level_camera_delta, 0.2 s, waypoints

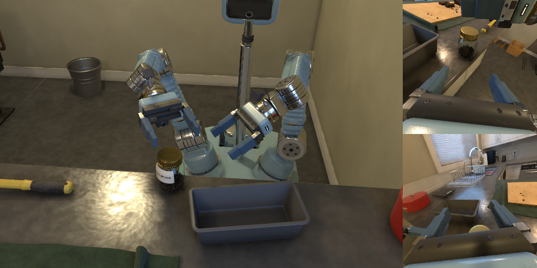R -60 501 684, 42 15 -89, -90 0 -43, 94. L 63 593 773, -81 48 -35, -41 -2 91, 94. Camera 1585, 0 59 81, 100 0 0

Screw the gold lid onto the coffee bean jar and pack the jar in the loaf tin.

R485532512504503502500 L500500500500500500500
